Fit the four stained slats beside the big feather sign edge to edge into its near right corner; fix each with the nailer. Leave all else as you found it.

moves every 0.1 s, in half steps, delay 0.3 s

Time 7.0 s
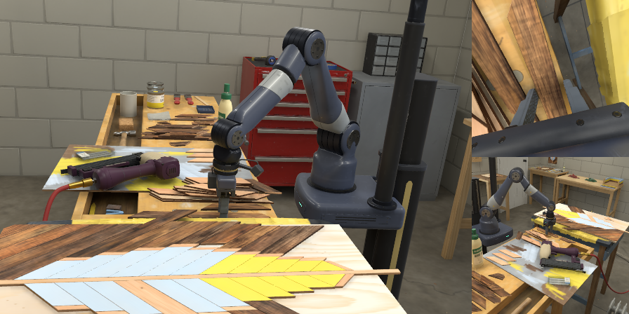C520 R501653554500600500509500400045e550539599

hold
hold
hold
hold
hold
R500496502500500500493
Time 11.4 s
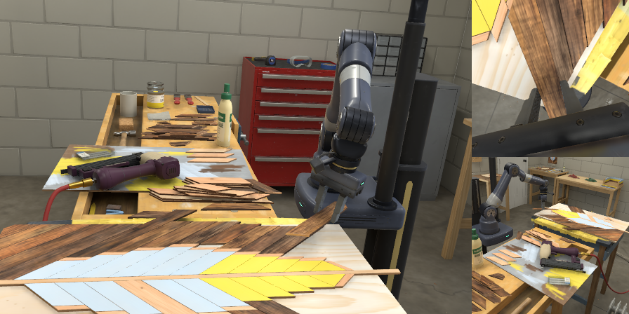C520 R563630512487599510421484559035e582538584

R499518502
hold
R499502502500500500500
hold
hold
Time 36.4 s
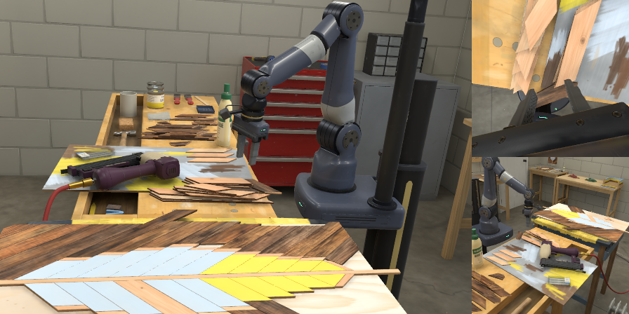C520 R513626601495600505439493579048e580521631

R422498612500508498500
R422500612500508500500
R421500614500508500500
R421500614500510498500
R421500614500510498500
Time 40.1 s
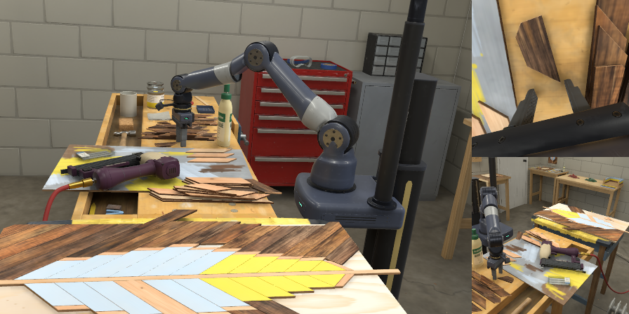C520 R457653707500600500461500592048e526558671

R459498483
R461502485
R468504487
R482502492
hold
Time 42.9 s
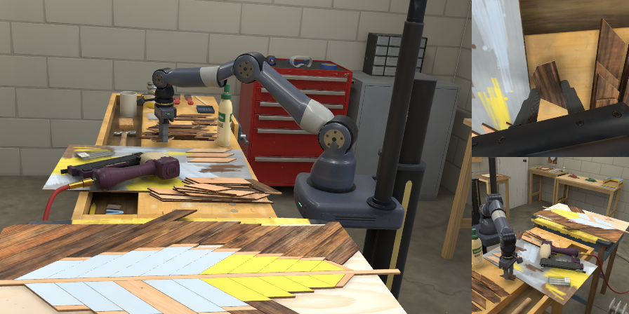C520 R441648699500600500463500593038e518566667

R572466398502492500500
R573486396500492500500
R573496394500492500500
R573500394500492502500
R575500393500492502500
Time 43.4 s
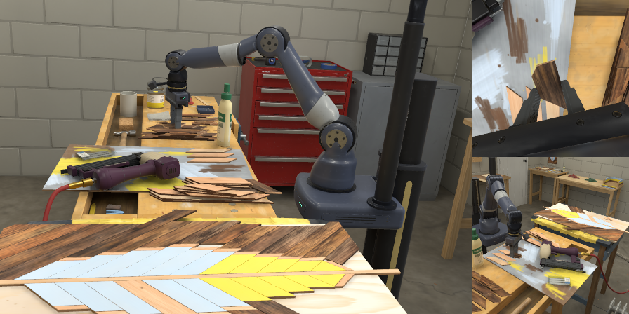C520 R456627677499600503456497590038e535542653

R576498391502492500500
R573498394502494500500
R572500392500492500500
R574500391500492500500
R573500394500492500500
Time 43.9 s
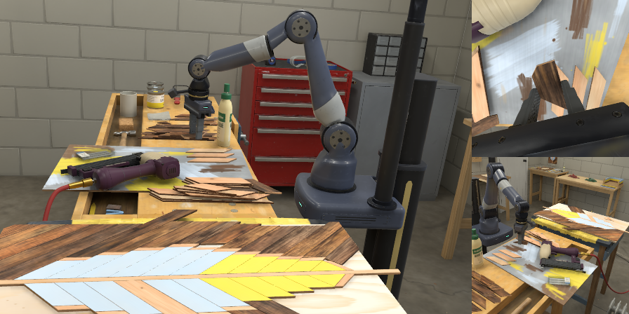C520 R474627650497600504450495586038e553529640

R573498394500492502500
R571498394500494500500
R572500392500494500500
R572500392500492500500
R571498394500492500500
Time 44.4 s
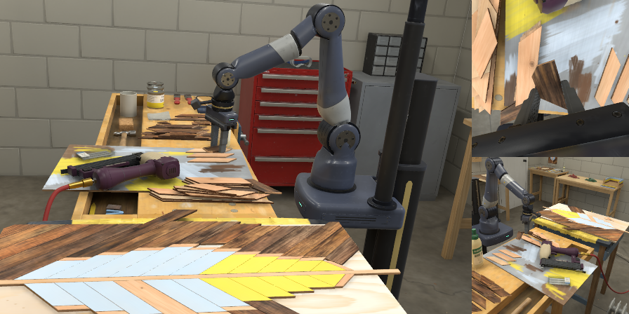C520 R494626621496600505444493582038e569523632

R571498392500492500500
R570498390500492500500
R570498390500492500500
R569500393500492502500
R570500390500492502500
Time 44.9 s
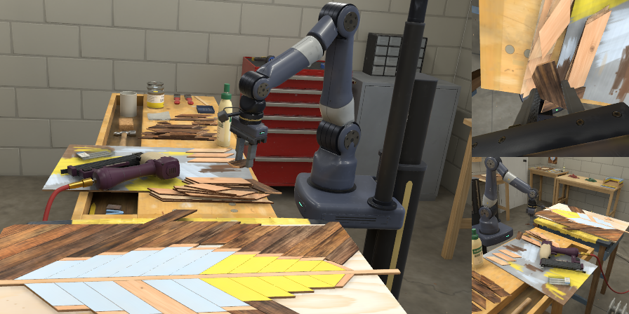C520 R516626588494600507438491578038e577522627

R572498388500492500500
R570498390500494500500
R570498388500494500500
R570498388500492500500
R572498388500492500500
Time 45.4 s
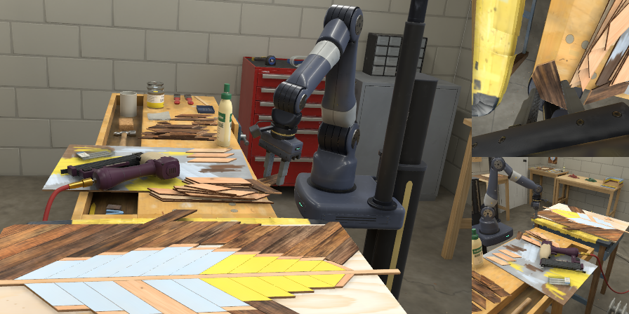C520 R534626561492599508433489573038e578524616

R572498390500492500500
R572498390500492502500
R570498390500492502500
R570500390500492500500
R571506392500492500500
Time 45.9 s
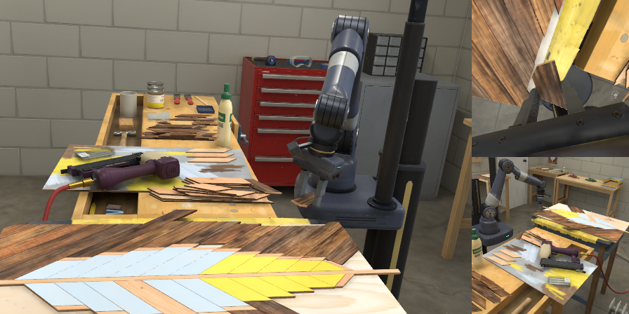C520 R553626531491599509428487568038e580530597

R567512395500494502500
R561526405500494502500
R551542422500494500500
R528548456
R509542487
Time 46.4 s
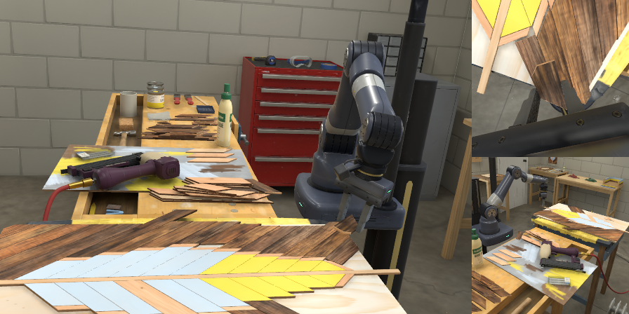C520 R575627498488599510423485562038e587545575

R500524500
hold
hold
hold
hold
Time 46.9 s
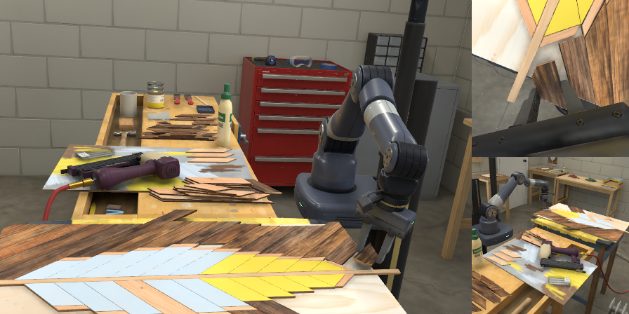C520 R582638487488599509421484560038e590557564

hold
R495498503
hold
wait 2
R494500499
R485502496
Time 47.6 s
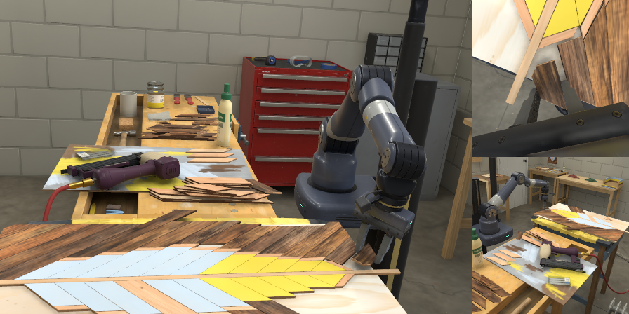C520 R582638487488599509421485560038e590557564

R482502494
R485502496
R491500498
R496500501500500500510
R499500502500500500505
hold
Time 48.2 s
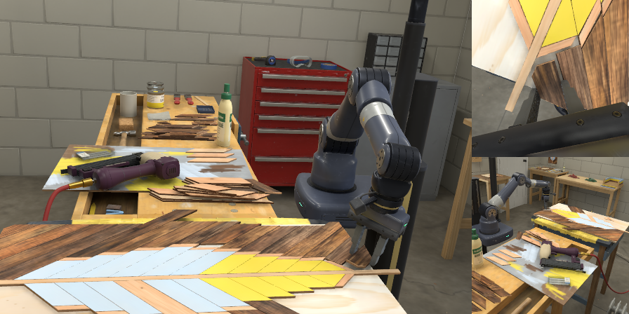C520 R578639486488599509421485560038e588558563

hold
hold
R497498503
R492496502
R492498502
hold
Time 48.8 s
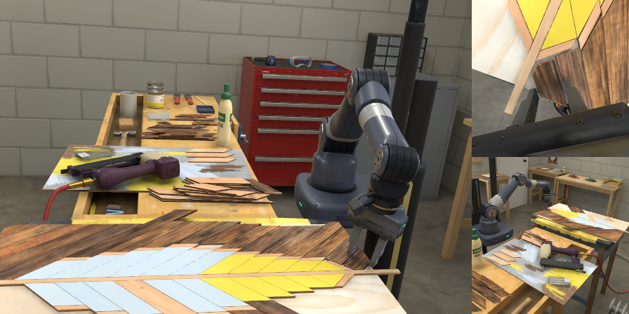C520 R578639486488599509421485560043e588559563

hold
hold
R512498516
R523498527
R523496536
R515498536
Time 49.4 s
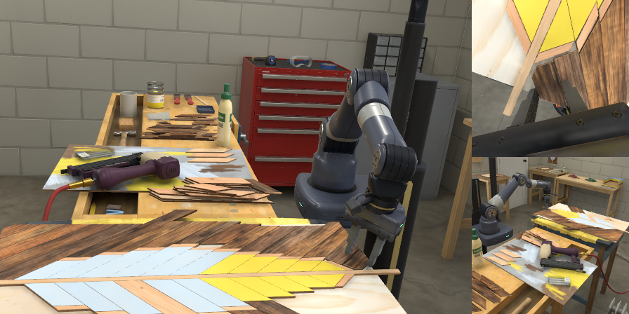C520 R577639486488599509421485560043e587559563

R502500526
R493500514
R488500503
R489500498
hold
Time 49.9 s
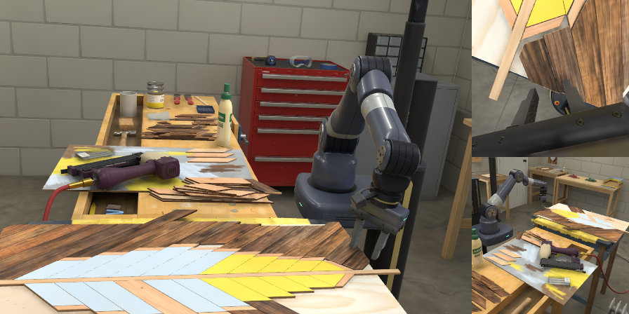C520 R581639493488599509421485560043e589551568

R498498500
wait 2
R502482500
R500462502500500500540
R480444521498500499540
R453438542498502499540
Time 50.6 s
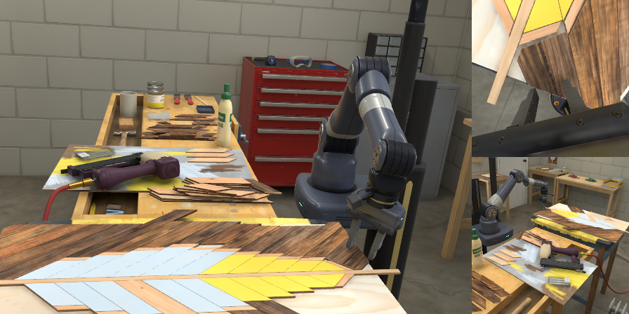C520 R579639493488599509421485560043e588552568

R425444564497506497535
R410462578499506494500
R403480583499506494500
R403492583497506497500
R400498586497504497500
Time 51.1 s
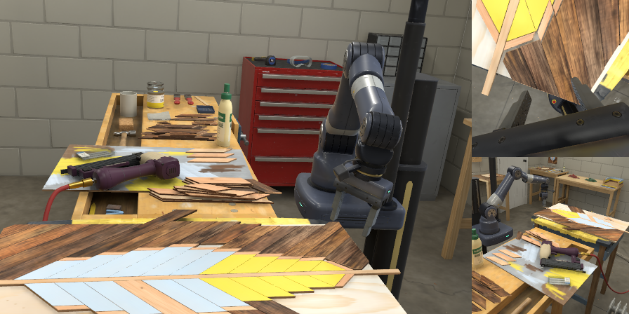C520 R570626501489599508422487562073e584542578

R400498586497504497500
R401500584499506496500
R401500584499506496500
R401500584497506497500
R401498586497506497500
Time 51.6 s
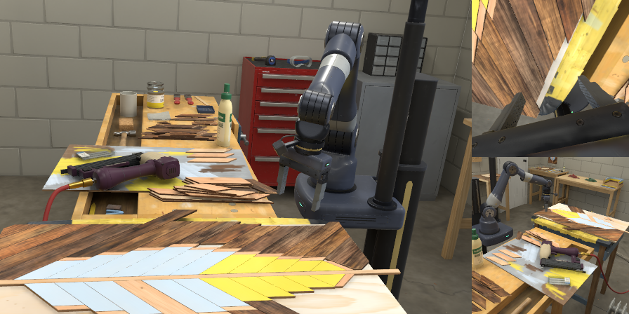C520 R542623524495600505425492565090e574532595

R403498585497504497500
R401500584497504497500
R399500584497506497500
R399498584497506497500
R401498584497506497500
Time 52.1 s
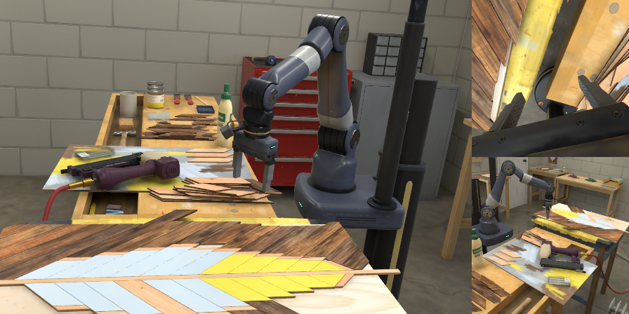C520 R515623546499600503428497569090e565530606

R403498583497506497500
R400500586499506496500
R399500584497504497500
R401498584497504497500
R401498584498506499500
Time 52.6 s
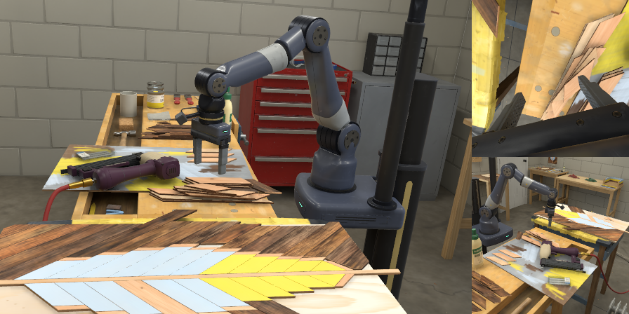C520 R487623569503600499432503573090e552533613

R401498584498506499500
R401498584497506497500
R401500584497506497500
R406500578497504497500
R423500564498504499500
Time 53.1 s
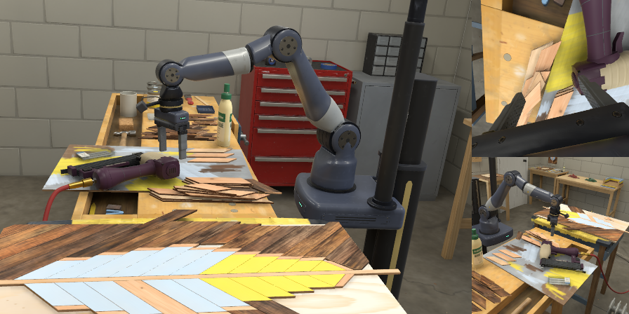C520 R459623592507600496436507576090e534542619

R447498546498504500500
R475496525
hold
hold
hold
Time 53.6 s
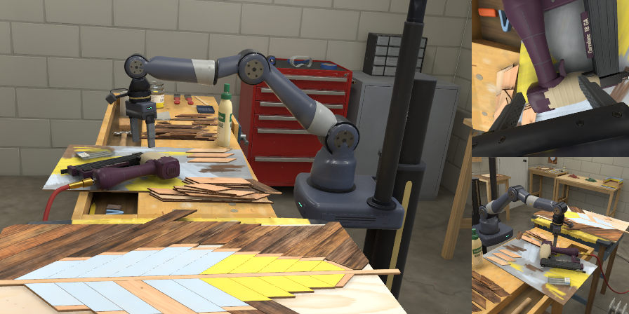C520 R438624610510599493439511579090e515561627

hold
hold
R502500500
hold
R504498499
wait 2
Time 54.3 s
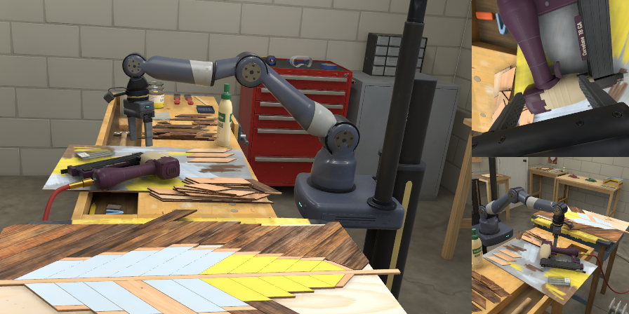C520 R436623612509599493440511579090e515563627

hold
R508524498
R513550493
R517562492
R515566492
R511564495
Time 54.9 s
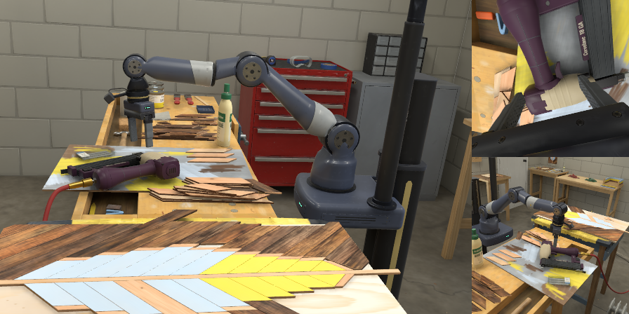C520 R436625611509599493440511579090e515562627

R509560496
R508552498
R506544499
R504526499
hold
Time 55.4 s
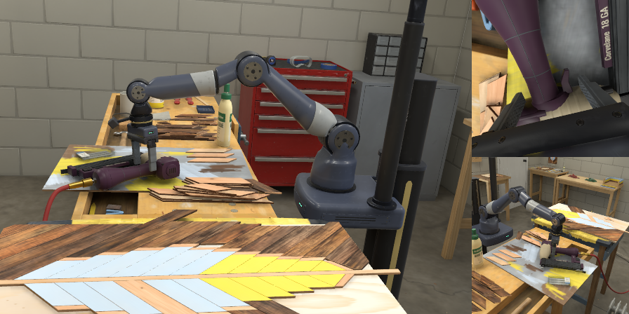C520 R439643609510599493440511579090e515562626

hold
R500496502500500500460
R500498502500500500460
R502498501500500500460
R502498501500500500460
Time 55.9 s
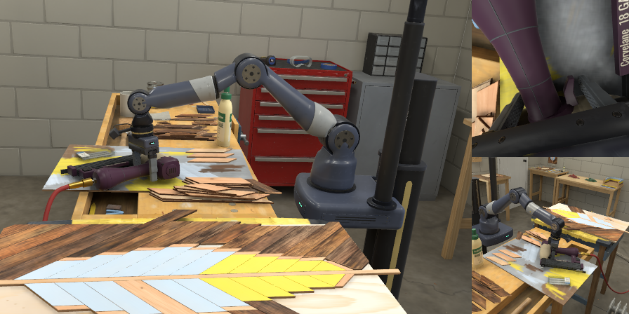C520 R440650609509599493440511579090e514563625

R500498502500500500460
R501498504500500500490
R501498504500500500490
R501498504500500500490
hold
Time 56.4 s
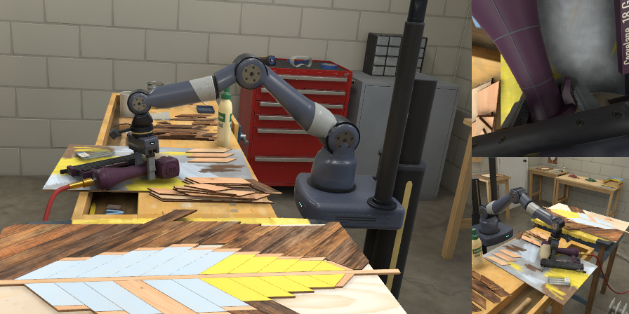C520 R440650609510599493440511579064e514564625

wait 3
R510478500490500494500
R522456497478500487500
R537428491466500479500
R544412487459502475500
R547398482456504474500
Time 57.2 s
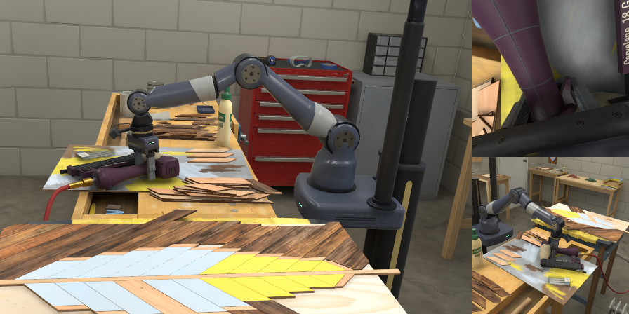C520 R440649609511599491440513579064e514563626

R548400476458504473500
R551408465458504473500
R553414454456504472500
R556412441456506472500
R557412429457506474500
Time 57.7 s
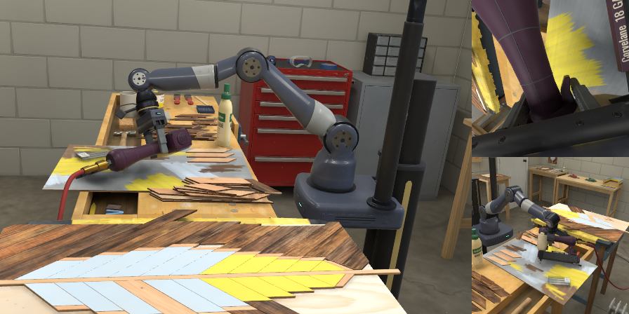C520 R451630605531587461448550570064e516559633

R559412420456506478500
R560412415454510480500
R559416414452510481500
R563422411452510481500
R565430410453512485500
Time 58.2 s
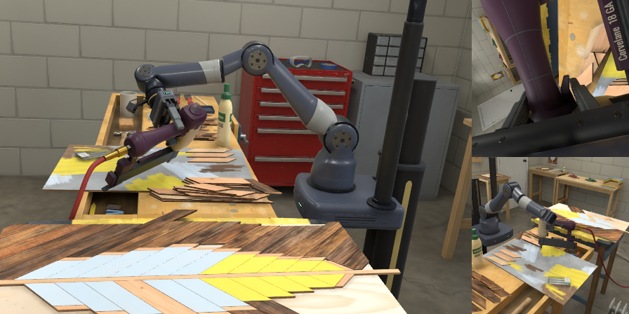C520 R465609589548555431472584547064e521553633

R570436409456512488500
R574448408466512494500
R579460409477514497500
R584470412486516503500
R587476411491516506500
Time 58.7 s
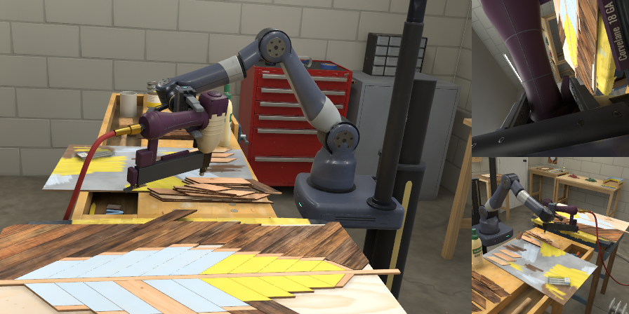C520 R483590562543510410499599510064e532543627

R585478411494516510500
R586480413494514510500
R585482418496514509500
R582486420496514509500
R578490423498512507500
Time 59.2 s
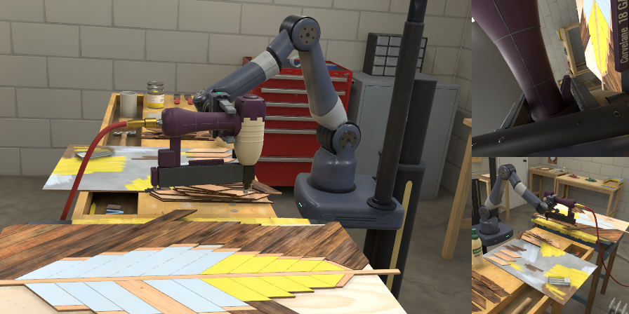C520 R504584537527501404505600502064e551532620

R575496426497510505500
R573502429499508504500
R569504436499508504500
R561502446499506504500
R551500457499504504500
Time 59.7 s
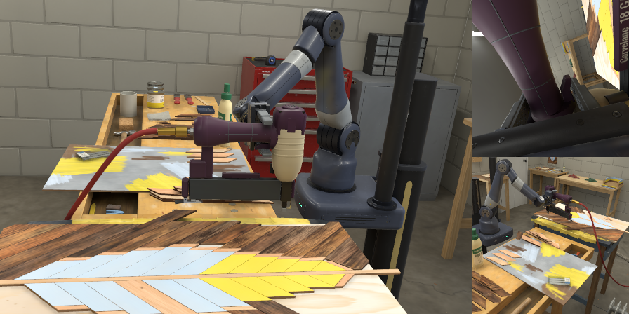C520 R525584514513500401508600501064e565527614

R531494476
hold
hold
R504490501
hold
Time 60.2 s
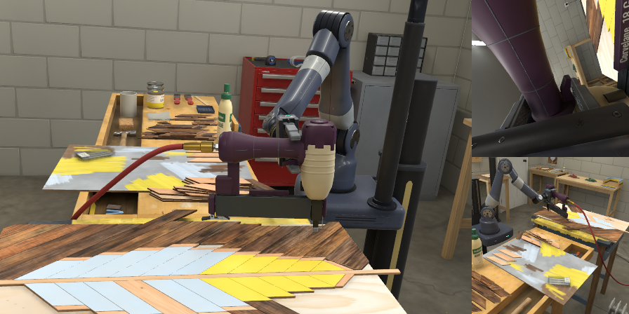C520 R537587501506500400512599501064e570527609

R504492501
R505506505
R506522507
R505530505
R503528503501500506500
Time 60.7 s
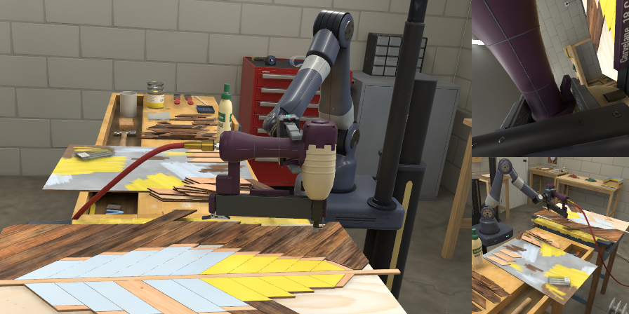C520 R538587501507500400511599501064e570527609

R500524502503500505500
R502526501503498503510
R502526501505498505506
hold
R503512503503500503490
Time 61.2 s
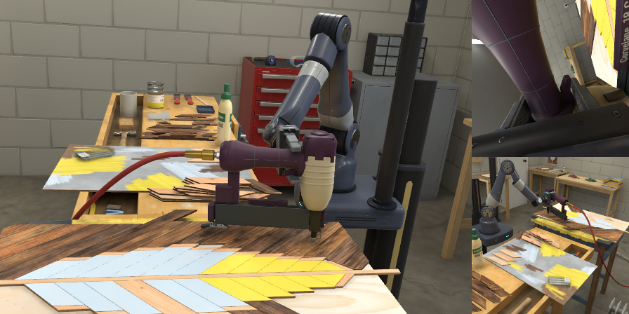C520 R538594501506500400510600501064e567529605

R503512503503500503490
R500516502504500501490
R500516502504500501490
R500514502504500501490
R500502502502500501490
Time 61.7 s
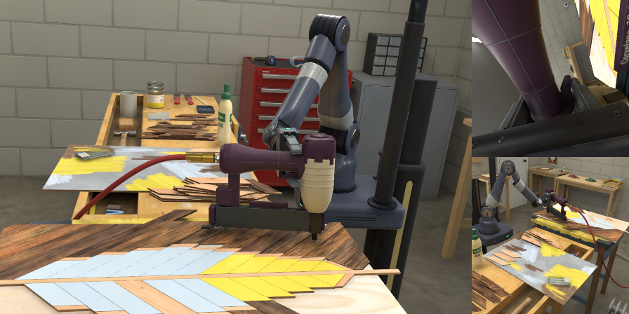C520 R539595501507501400508600501066e567530604

R500484502500500500490
R503466503499500502500
R511454502
R527456502
R547470499
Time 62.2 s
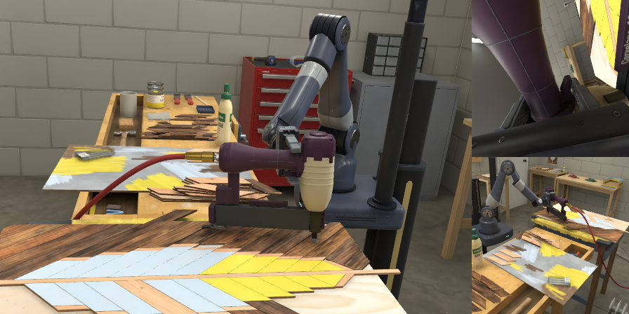C520 R538594501507501400509600502065e567529606

R553486497
R547490497
R529494499
hold
hold
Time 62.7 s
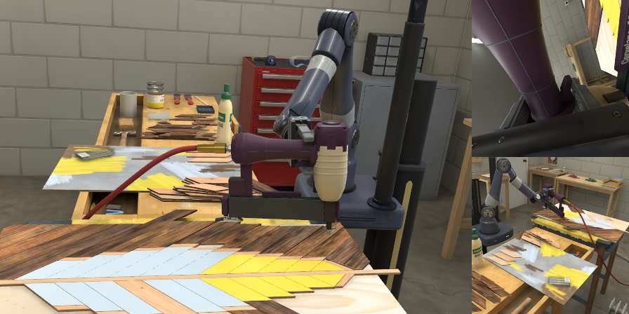C520 R546588500507500400511599501065e574526610

hold
R499508506
R496524509
R496530507
R499526504501500504500
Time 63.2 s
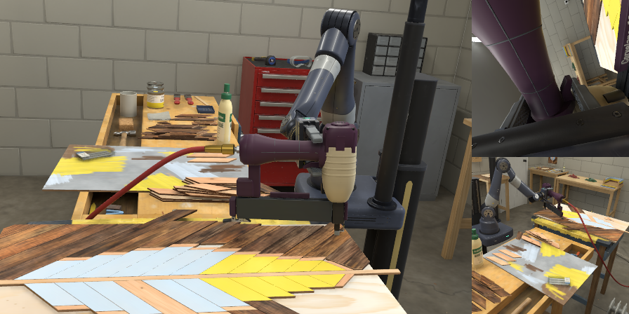C520 R549588500507500400511599501065e575526610

R500522502503500503500
R502528501505498503510
R500528502505498503505
R499520502505500503500
hold
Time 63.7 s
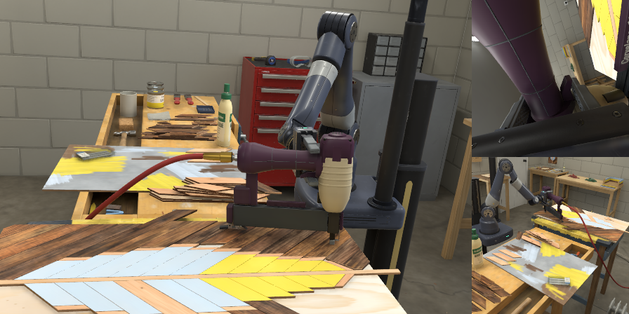C520 R548594501507500400509600501065e572528606

R501512504504500501490
R501512504504500501490
R499516502504502501490
R499516502504502501490
R499516502504500501490
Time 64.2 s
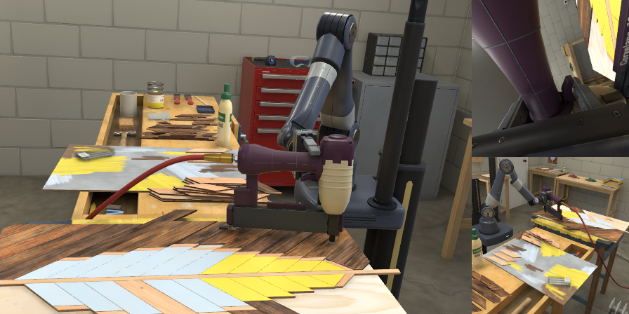C520 R549595501508500400507600501066e571528605

hold
R499512502
R499494502502500500500
R500474500500502500500
R512460491499502502500
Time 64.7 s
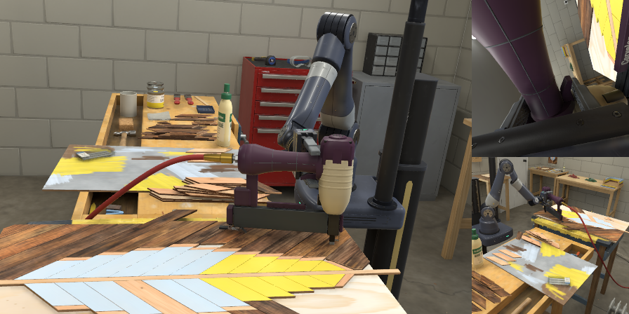C520 R549595501508500400508600501065e571528605

R521452478
R529466468
R532484463
R525492475
hold
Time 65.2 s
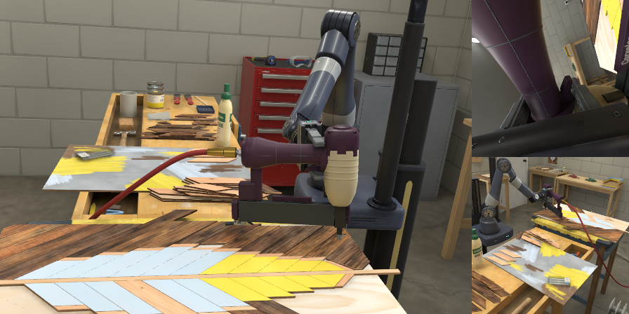C520 R551589498506500400511599501065e575527608

hold
R502490501
hold
R503498503
R504512509
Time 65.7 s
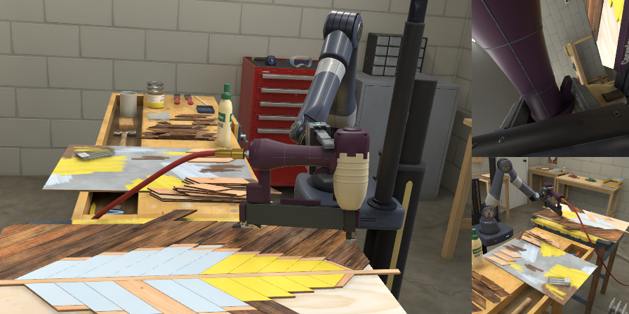C520 R554588493506500400511599501065e576527606

R503522512
R502526508501498506500
R501524504
R502522501503498503500
R500528502505500503510
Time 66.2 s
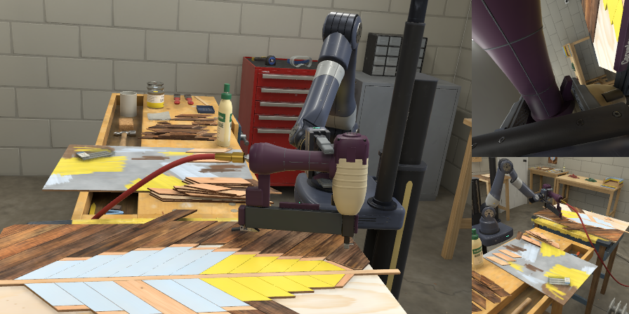C520 R554593494507500400509600501065e575528604

R500528500507500502505
hold
R499516504504500501500
R499516504504500501490
R499516502504500501490
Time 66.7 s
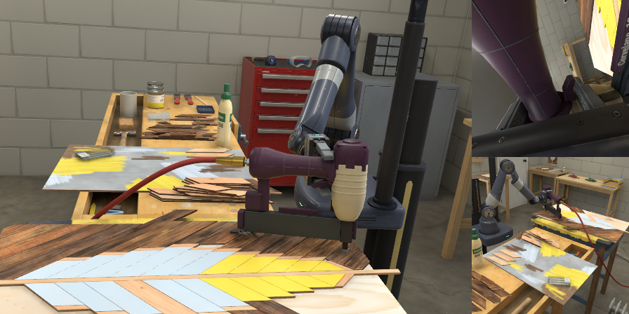C520 R555596494507501400508600501073e574529601

R497520503504500501490
R497518503506502499490
R496512501504502499490
R497492503502500500490
R501472498500500500490
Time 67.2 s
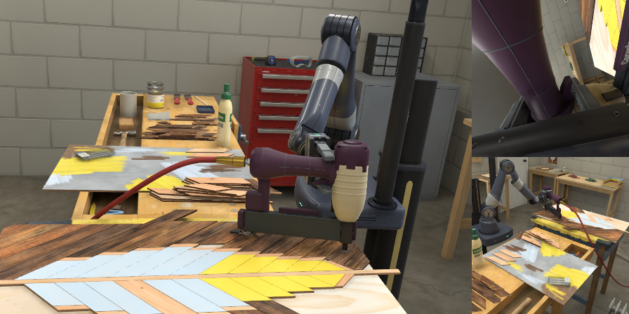C520 R555595494508500400507600501065e574529602

R513460485
R522454472497500503500
R530472464
R529484466
R518488481
